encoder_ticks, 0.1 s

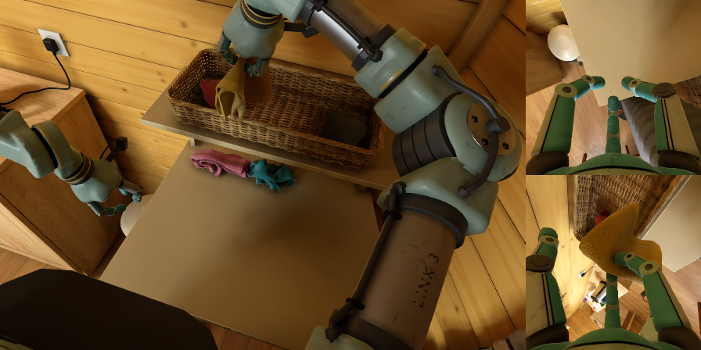R joints 100 20 -74 87 111 -100 -77, 614 -10 550, 44 30 -84, -90 15 -42, 60, tips 0 -88 145, 12 5 149, -13 5 149. L joints 101 50 -129 133 70 -62 -143, 417 199 258, 29 -17 -94, 22 -95 24, 29, tips 0 22 146, 19 -11 147, -19 -11 147. Torso joints 500. Base. Camera 118 -174 874, 60 13 -79, 29 -95 7
3184,2279,1211,3042,3311,914,1172,60,0,-88,145,12,5,149,-13,5,149,3195,2615,585,3564,2843,1338,426,29,0,22,146,19,-11,147,-19,-11,147,500,0,0,2048

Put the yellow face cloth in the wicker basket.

3147,2263,1249,2949,3267,958,1080,45,0,-87,145,7,4,147,-8,4,147,3195,2615,585,3564,2843,1338,425,29,0,22,146,19,-11,147,-19,-11,147,500,0,0,2048
